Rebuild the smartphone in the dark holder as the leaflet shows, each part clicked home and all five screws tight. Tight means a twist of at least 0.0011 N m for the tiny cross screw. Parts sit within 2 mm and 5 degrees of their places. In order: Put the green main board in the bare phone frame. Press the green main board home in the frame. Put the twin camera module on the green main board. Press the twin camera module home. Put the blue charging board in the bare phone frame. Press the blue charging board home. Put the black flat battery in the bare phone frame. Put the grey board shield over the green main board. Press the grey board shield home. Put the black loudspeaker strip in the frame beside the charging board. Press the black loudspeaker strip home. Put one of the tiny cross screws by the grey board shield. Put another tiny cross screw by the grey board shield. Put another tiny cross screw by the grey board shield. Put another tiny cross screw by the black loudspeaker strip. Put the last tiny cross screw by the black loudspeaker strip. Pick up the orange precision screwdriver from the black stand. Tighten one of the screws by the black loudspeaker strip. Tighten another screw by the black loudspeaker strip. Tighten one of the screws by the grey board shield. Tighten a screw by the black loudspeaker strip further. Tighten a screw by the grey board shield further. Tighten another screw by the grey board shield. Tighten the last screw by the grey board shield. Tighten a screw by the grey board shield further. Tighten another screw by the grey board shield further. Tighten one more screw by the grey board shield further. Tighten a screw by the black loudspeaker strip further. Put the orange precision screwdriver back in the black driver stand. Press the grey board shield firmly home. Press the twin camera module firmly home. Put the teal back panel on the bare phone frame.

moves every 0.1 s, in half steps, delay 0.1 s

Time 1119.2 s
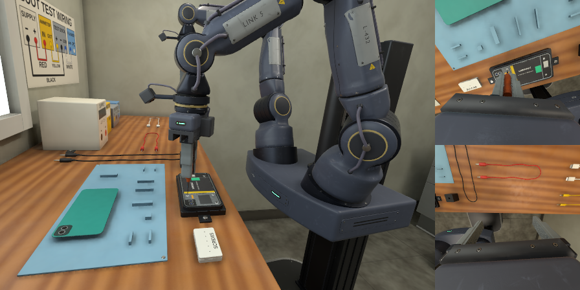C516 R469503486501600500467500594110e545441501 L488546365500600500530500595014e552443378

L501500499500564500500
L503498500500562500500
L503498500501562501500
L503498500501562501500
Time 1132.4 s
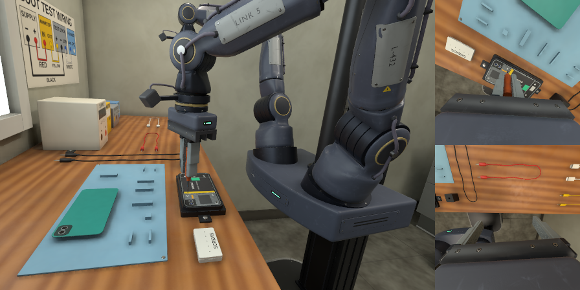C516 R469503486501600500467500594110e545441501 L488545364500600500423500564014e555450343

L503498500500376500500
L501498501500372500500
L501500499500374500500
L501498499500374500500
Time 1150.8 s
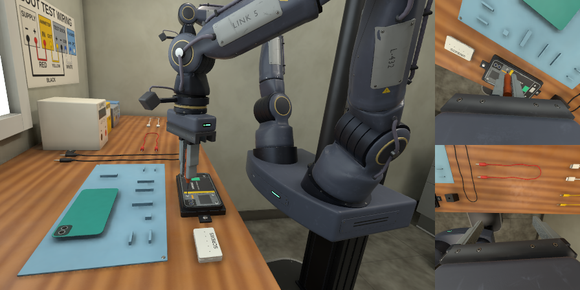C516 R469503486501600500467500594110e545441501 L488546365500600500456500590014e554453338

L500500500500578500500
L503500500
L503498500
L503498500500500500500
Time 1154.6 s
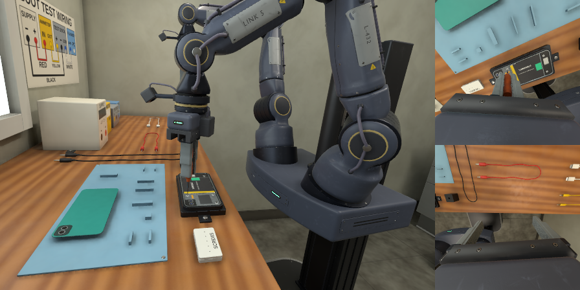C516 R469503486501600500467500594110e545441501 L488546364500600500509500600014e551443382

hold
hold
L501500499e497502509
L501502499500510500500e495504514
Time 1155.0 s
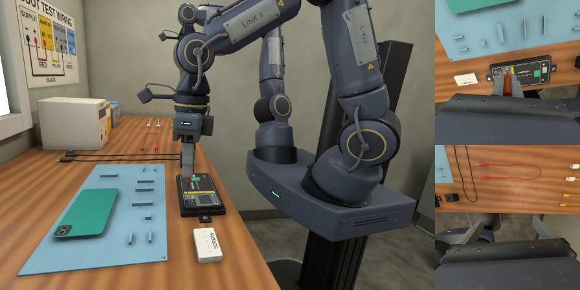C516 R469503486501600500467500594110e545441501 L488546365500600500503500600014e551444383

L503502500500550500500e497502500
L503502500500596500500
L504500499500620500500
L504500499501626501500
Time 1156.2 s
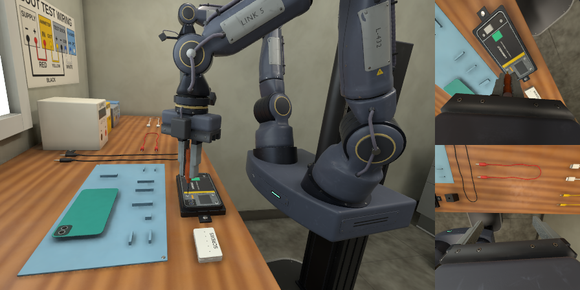C516 R469503486501600500467500594110e545441501 L489546365500600500577500436014e554444362

L501500499500626500500
L501500499500624500500
L501500499500624500500
L501500499500626500500
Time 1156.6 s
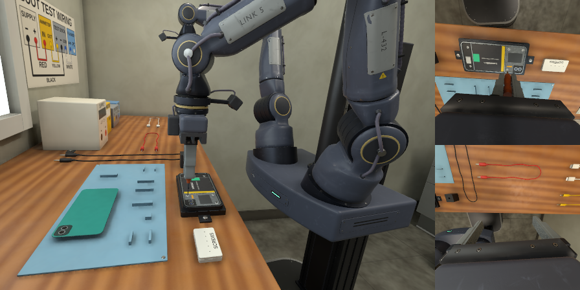C516 R469503486501600500467500594110e545441501 L489546364500600500499500400014e554445356

L501500499500626500500
L501500499500624500500
L503500500500628500500
L501500501500626500500
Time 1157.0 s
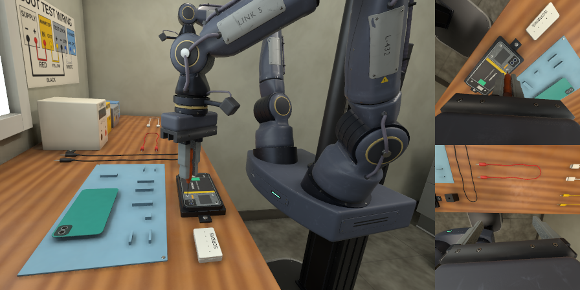C516 R469503486501600500467500594110e545441501 L489546364500600500422500438014e554447350

L501500501500626500500
L500500500500626500500
L500500500501626501500
L501500499501626501500
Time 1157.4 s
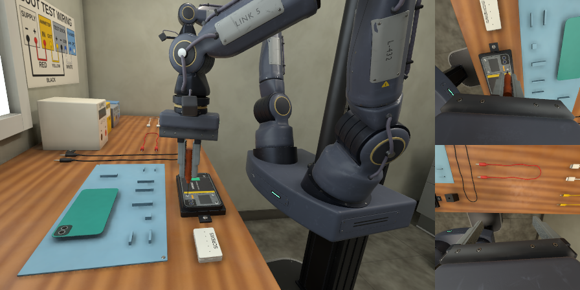C516 R469503486501600500467500594110e545441501 L488546364501600500402501522014e554450345

L503500500500628503500
L501500501499626501500
L501500501500626500500
L501500501500616500500
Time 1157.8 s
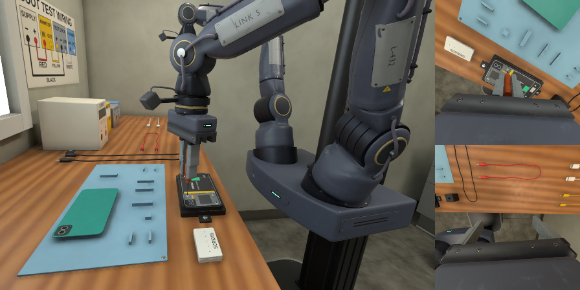C516 R469503486501600500467500594110e545441501 L488546365500600500457500590014e554452339

L501498501500574500500
L503498500500532500500
hold
hold
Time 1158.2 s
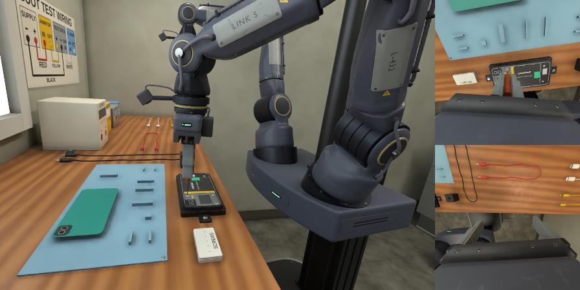C516 R469503486501600500467500594110e545441501 L488546365500600500501500600014e554454337

L501496501
L503494500500492500500
L501494499500450500500
L501496499500404500500
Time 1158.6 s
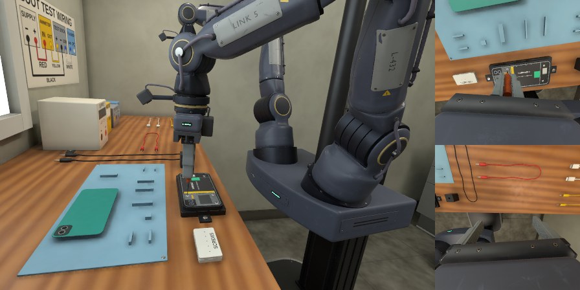C516 R469503486501600500467500594110e545441501 L489546364500600500495500600014e554453338

L501498499500380500500
L503498500499374501500
L503500500499376501500
L503498500500374500500
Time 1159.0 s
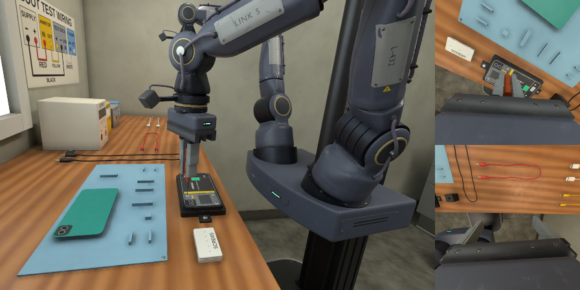C516 R469503486501600500467500594110e545441501 L488545364500600500422500563014e555450343

L501498499500376500500
L501498499500374500500
L503498500500376500500
L503498500500372500500
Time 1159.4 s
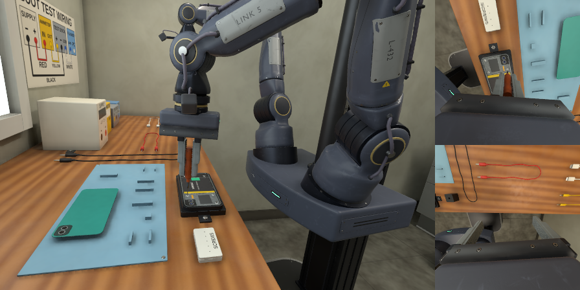C516 R469503486501600500467500594110e545441501 L489546364500600500402500480014e555448348

L503500500500374500500
L503500500500374500500
L504498501500374500500
L504498501500374500500
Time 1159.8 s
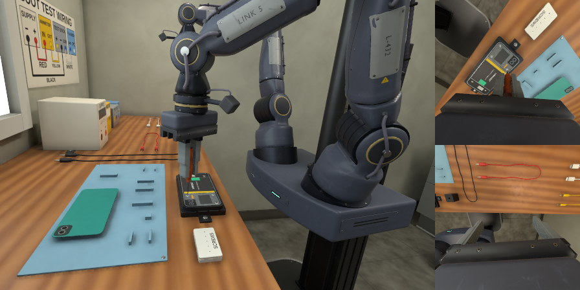C516 R469503486501600500467500594110e545441501 L489546364500600500454500411014e555446353

L501498501500372500500
L501500501500376500500
L501500501500374500500
L503498500500374500500
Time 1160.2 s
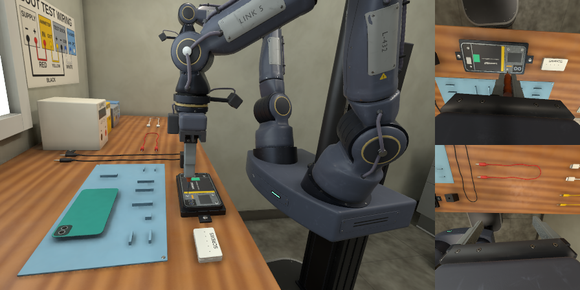C516 R469503486501600500467500594110e545441501 L489546365500600500541500409014e554444359

L501498499499374501500
L501498499499372501500
L501500501501372501500
L501500501501372501500
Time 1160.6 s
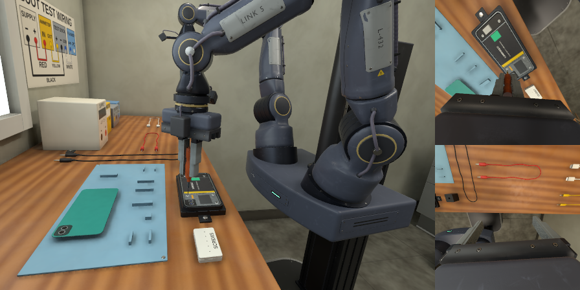C516 R469503486501600500467500594110e545441501 L489545364500600500597500474014e554443365

L501498501500372500500
L501498499500374500500
L501498499500374500500
L501500499500372500500
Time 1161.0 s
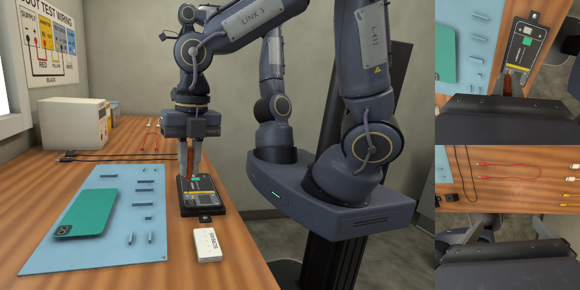C516 R469503486501600500467500594110e545441501 L489546364500600500581500559014e553443373

L501500499500372500500
L501500499500382500500e487506557
L503500500500424500500
L501498501499468501500
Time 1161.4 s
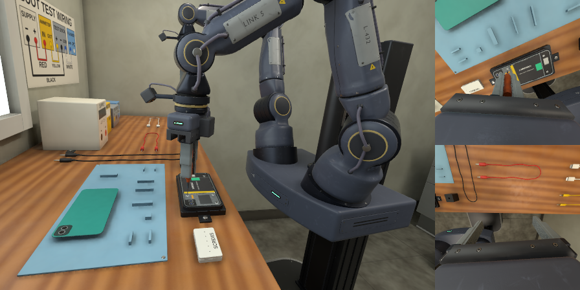C516 R469503486501600500467500594110e545441501 L488546364500600500509500600014e551444383

hold
L501500499500500500500
hold
hold
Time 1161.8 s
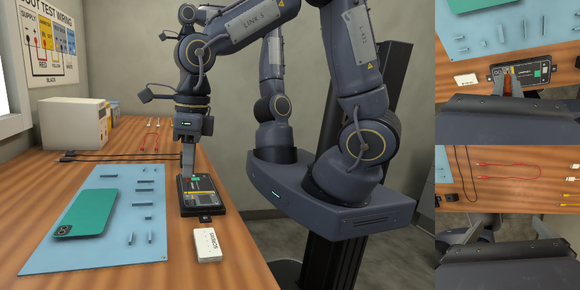C516 R469503486501600500467500594110e545441501 L488546364500600500503500600014e551444383

hold
L503500500500508500500
L503500500500550500500
L503502500500596500500
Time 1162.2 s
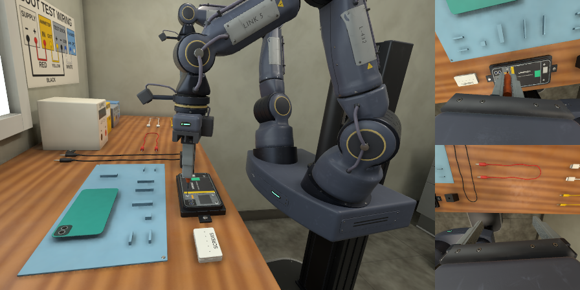C516 R469503486501600500467500594110e545441501 L488546365500600500508500600014e551444382

L503500500500622500500
L503500500500624500500
L503500500500626500500
L503498500500624500500
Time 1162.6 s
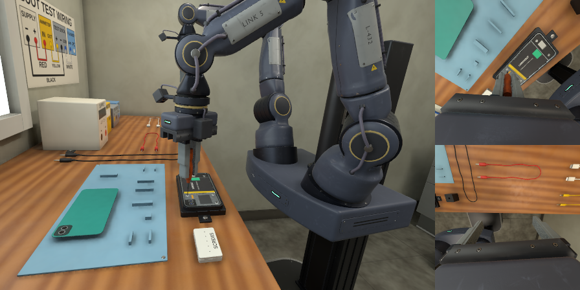C516 R469503486501600500467500594110e545441501 L488546365500600500580500560014e553443373

L503498500500624500500
L503500500500626500500
L504500499501628499500
L504498499501624499500
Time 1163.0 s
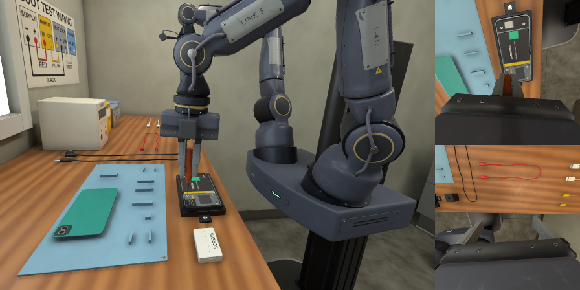C516 R469503486501600500467500594110e545441501 L489546365500600500597500476014e554443365

L501500499500624500500
L501500499500628500500
L503498500500624500500
L503498500500626500500
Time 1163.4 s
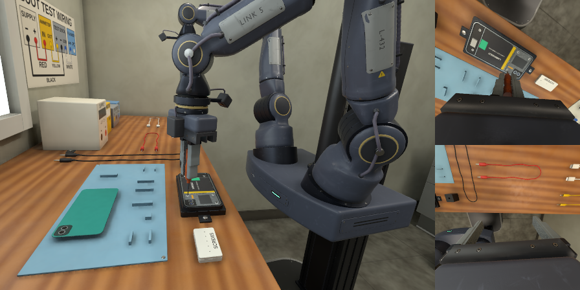C516 R469503486501600500467500594110e545441501 L489546365500600500543500410014e554445358

L501500499500628500500
L501500499500628500500
L501498499500626500500
L501498499500624500500
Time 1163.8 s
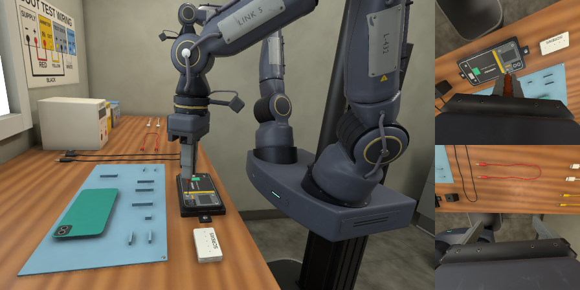C516 R469503486501600500467500594110e545441501 L489546364500600500457500410014e554446352

L501500499500628500500
L500500500500626500500
L501500501500626500500
L501498501500628500500
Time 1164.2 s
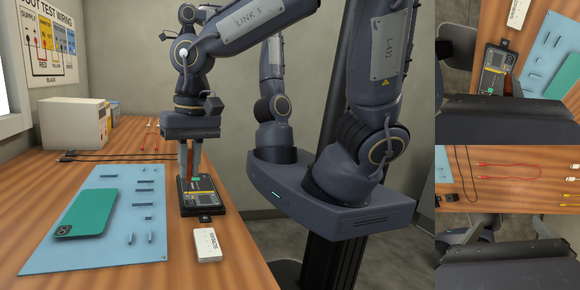C516 R469503486501600500467500594110e545441501 L488546364500600500402500478014e554449347

L503498500500626500500
L500500500500628500500
L500500500500628500500
L501498501501628501500
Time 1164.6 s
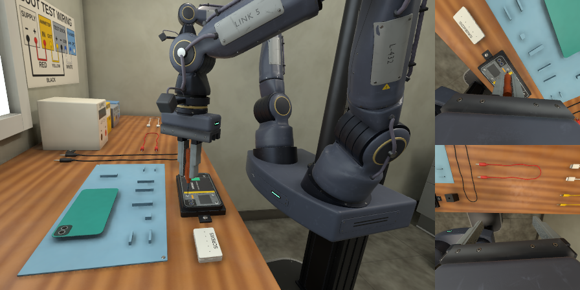C516 R469503486501600500467500594110e545441501 L488546364500600500421500562014e554451342

L503498500501626501500
L503500500500618500500
L501500501500578500500
L500498500500530500500
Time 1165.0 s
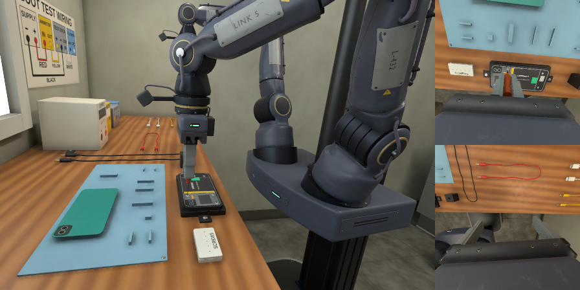C516 R469503486501600500467500594110e545441501 L488546364500600500494500600014e554454337

hold
L503500500500500500500
L503498500
L503492500
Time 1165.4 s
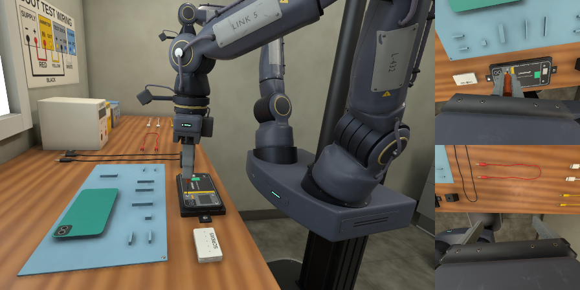C516 R469503486501600500467500594110e545441501 L488546364500600500501500600014e554454337

L501484501500496500500
L500480508500476500500
L497482514500450500500
L497488517500424500500
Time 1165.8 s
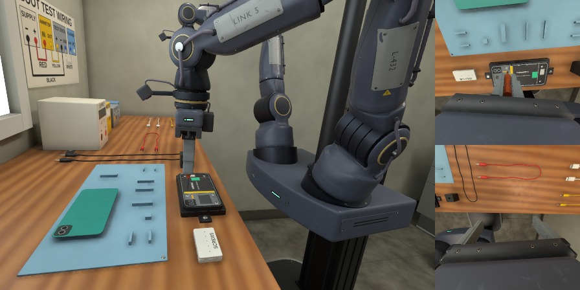C516 R469503486501600500467500594110e545441501 L488543366500600500484500599014e554453338

L499494516500408500500
L500496514500400500500
L499496513500400500500
L499496513500398500500
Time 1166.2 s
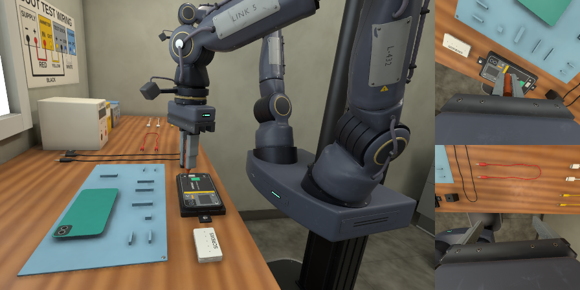C516 R469503486501600500467500594110e545441501 L487542369500600500425500566014e554450343

L499496513500400500500
L500498514500398500500
L499498516500398500500
L499498516500396500500
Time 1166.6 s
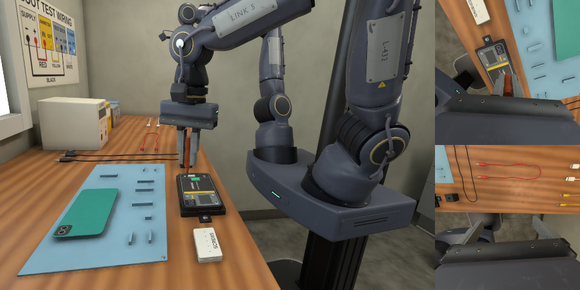C516 R469503486501600500467500594110e545441501 L487542372500600500400500500014e553448348

L499498513500400500500
L499498513500398500500
L499498513500400500500
L499498516500400500500
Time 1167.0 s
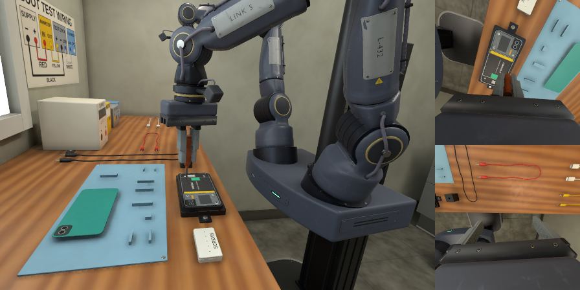C516 R469503486501600500467500594110e545441501 L486542375500600500425500434014e553447354

L499500516500400500500
L499500513500400500500
L499498513500398500500
L500498514500398500500
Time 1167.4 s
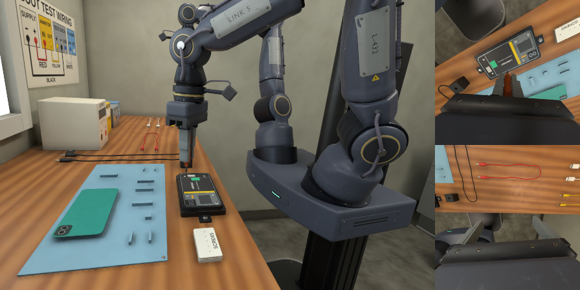C516 R469503486501600500467500594110e545441501 L486542378500600500486500401014e552445359

L499500516500398500500
L500500514500398500500
L499500513500398500500
L499500513501400501500
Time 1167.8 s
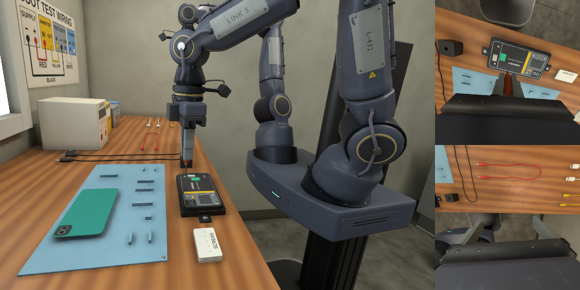C516 R469503486501600500467500594110e545441501 L485542381500600500554500416014e551444366

L499500516501398501500e499496541
L500500514500396500500
L500500514500398500500
L499502513500400500500
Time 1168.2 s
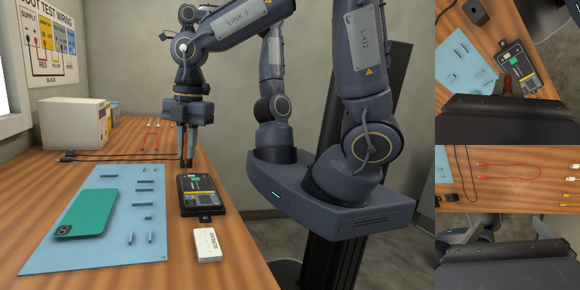C516 R469503486501600500467500594110e545441501 L485542384500600500597500474014e551444374

L499502513500400500500
L499502513500398500500
L499502513499400501500
L499502513499400501500
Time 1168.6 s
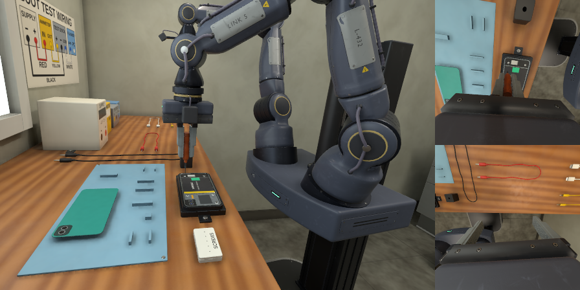C516 R469503486501600500467500594110e545441501 L484543387500600500590500544014e551444382

L499502513500402500500
L500504511500408500500
L500504508500420500500
L502506507500440500500
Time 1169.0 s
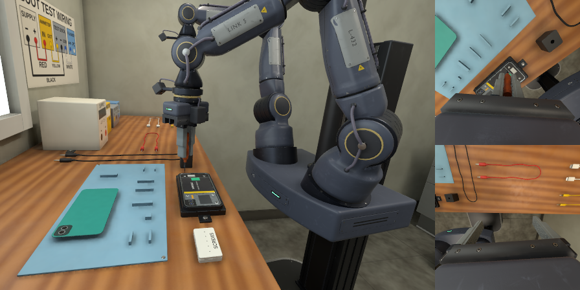C516 R469503486501600500467500594110e545441501 L483544389500600500545500589014e551445391

L501506504501460501500
L503504503500480500500
L501500499500492500500
L501498499
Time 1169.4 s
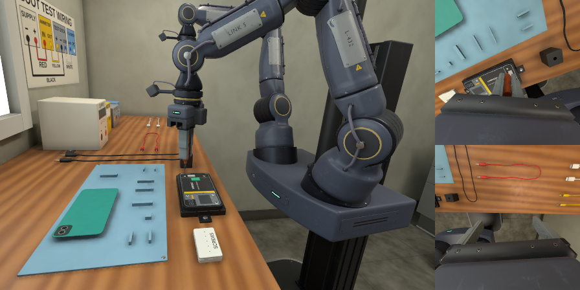C516 R469503486501600500467500594110e545441501 L483545390500600500528500596014e550446393

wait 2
L503502500
L503506500500508500500
L503506500500550500500
L501502499500596500500
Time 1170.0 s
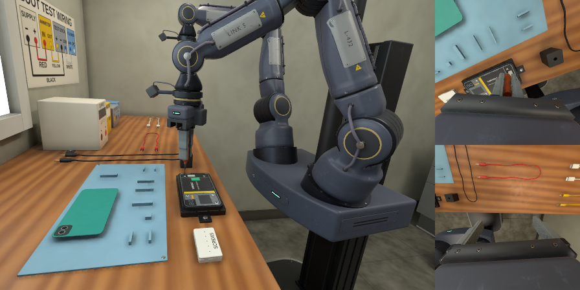C516 R469503486501600500467500594110e545441501 L483546390500600500533500595014e550446392

L503498497501620501500
L504498499501624501500
L504498499500626500500
L503498500500628500500
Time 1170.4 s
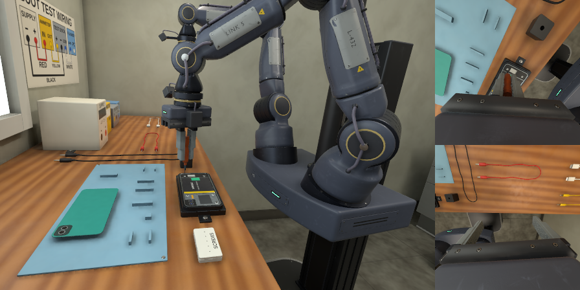C516 R469503486501600500467500594110e545441501 L484546390500600500592500540014e549445382

L503498500500628500500
L503498500500624500500
L503498500500624500500
L501498499500626500500
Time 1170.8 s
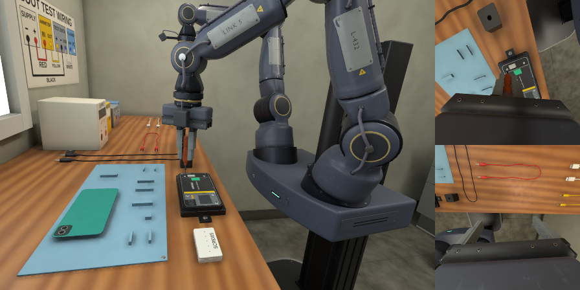C516 R469503486501600500467500594110e545441501 L484546390500600500589500453014e548445374

L503500497500628500500
L503498497500628500500
L503498500500626500500
L501498499500618500500
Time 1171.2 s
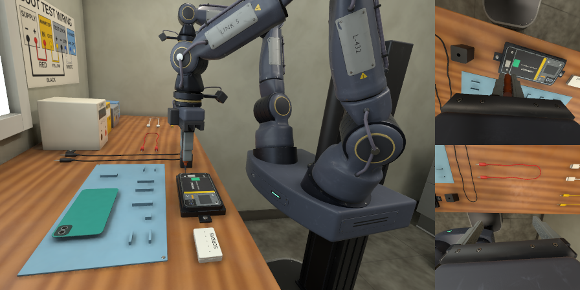C516 R469503486501600500467500594110e545441501 L484546390500600500519500402014e547447366

L501500499500576500500
L501500499500532500500
hold
L503498500
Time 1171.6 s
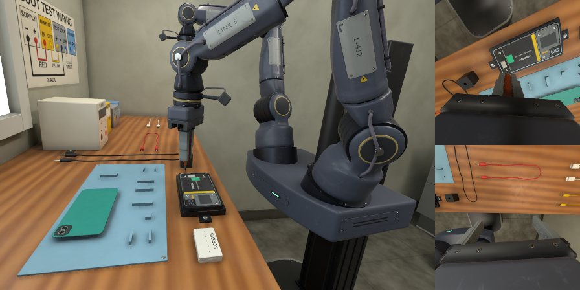C516 R469503486501600500467500594110e545441501 L484546390500600500473500404014e546448363

hold
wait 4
L501498499500550500500
L501498499500600500500
L501498499500622500500
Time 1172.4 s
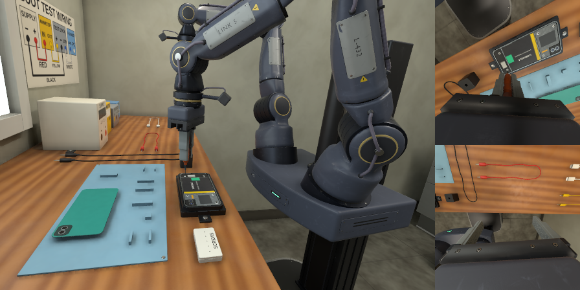C516 R469503486501600500467500594110e545441501 L484546390500600500453500412014e545448361

L501498499500626500500
L501498499500626500500
L501500499500624500500
L501500499501626501500
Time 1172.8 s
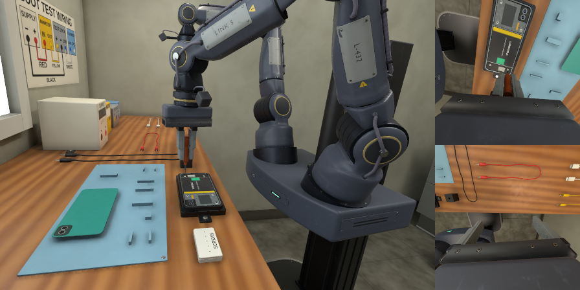C516 R469503486501600500467500594110e545441501 L484546390500600500402500481014e544451355

L503498500500626500500
L503498500500624500500
L501498501500626500500
L500500500501628501500
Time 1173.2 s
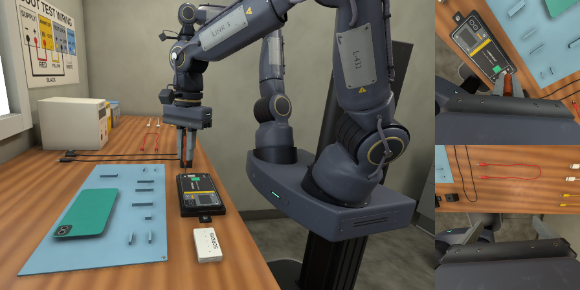C516 R469503486501600500467500594110e545441501 L484546390500600500423500564014e542455349

L500500500501628501500
L503500500500628500500
L503498500500618500500
L501498501500576500500
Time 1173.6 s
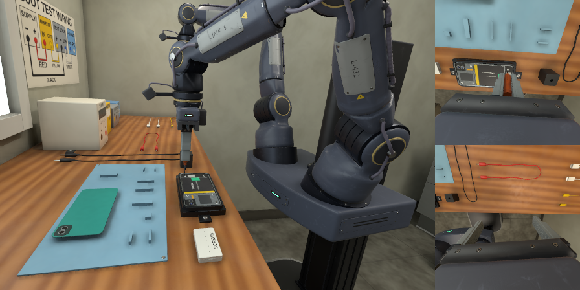C516 R469503486501600500467500594110e545441501 L483546390500600500502500600014e540459343

L501498501500532500500
hold
hold
L503496497
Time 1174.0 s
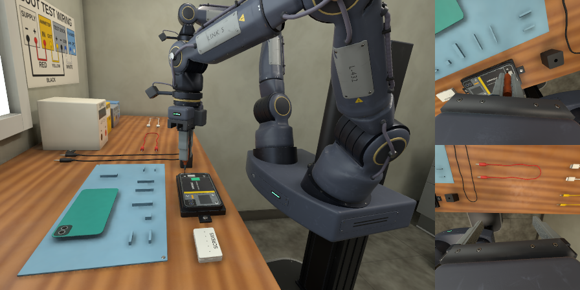C516 R469503486501600500467500594110e545441501 L483546390500600500525500597014e539460342

L503492497500492500500
L503492500500452500500
L503496500500404500500
L501498499500378500500
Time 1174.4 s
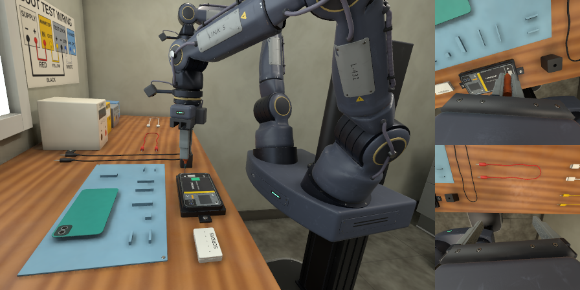C516 R469503486501600500467500594110e545441501 L483545390500600500493500600014e541458344

L501498499499374501500
L503498500499374501500
L503500500500374500500
L503498497500376500500
